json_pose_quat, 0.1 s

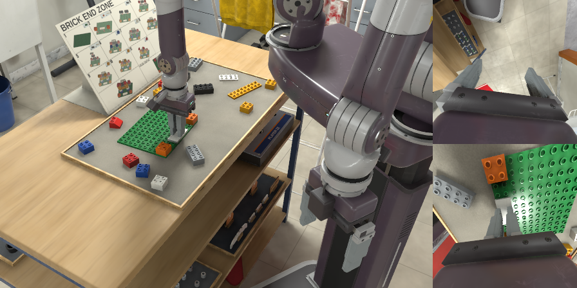R 284 -377 37, -1 0 -100, 58 -82 0, 13. L 317 265 259, 0 0 -100, 0 100 0, 94. Base. Camera 713 592 832, -39 -68 -62, -87 49 1
{"right": {"position": [0.284, -0.377, 0.037], "rotation": [0.002, -0.953, -0.303, 0.003], "gripper": 0.013}, "left": {"position": [0.317, 0.265, 0.259], "rotation": [0.001, 0.000, -1.000, 0.000], "gripper": 0.094}, "base": [0.000, 0.000, 0.000]}

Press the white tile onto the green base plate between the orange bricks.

{"right": {"position": [0.284, -0.377, 0.031]}}
